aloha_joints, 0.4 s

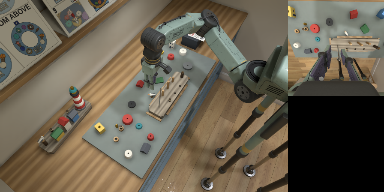R joints 27 111 -69 101 116 -105 82, 616 216 236, -1 -1 -100, 0 -100 1, 28. Torso joints 618. Base. Camera 320 730 977, 32 -48 -82, -84 -54 -1
[0.464, 1.933, -1.208, 1.770, 2.017, -1.836, 1.434, 0.23, 0.618, 0.000, 0.000, 0.000]

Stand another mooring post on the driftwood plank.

[0.239, 1.892, -1.364, 1.580, 1.897, -1.766, 1.408, 0.23, 0.619, 0.000, 0.000, 0.000]
